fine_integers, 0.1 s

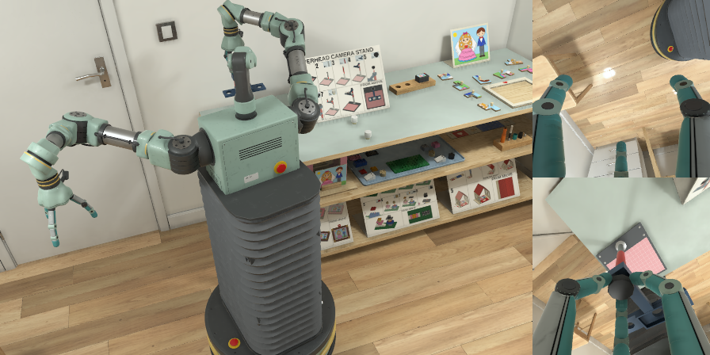R 571 -197 341, 0 0 -100, -97 -24 0, 31, tips 0 -24 146, 20 10 146, -21 13 147. L 49 608 252, 0 0 -100, 0 -100 0, 142, tips 0 82 147, 71 -41 147, -71 -41 147. Base. Camera -1269 529 1216, 74 -33 -59, -45 -89 -7
57118,-19735,34101,24734,-19290,-10,3119,0,-2371,14594,2026,1046,14633,-2074,1263,14653,4858,60822,25212,31394,2,-28,14210,0,8199,14658,7111,-4100,14653,-7110,-4101,14653,0,0,0

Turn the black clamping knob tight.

57100,-19873,34090,18546,-25284,-35,1622,0,-677,13794,-349,65,13368,202,-325,13295,4885,60809,25221,31400,1,-32,14210,0,8202,14656,7113,-4101,14652,-7112,-4103,14652,8,7,0
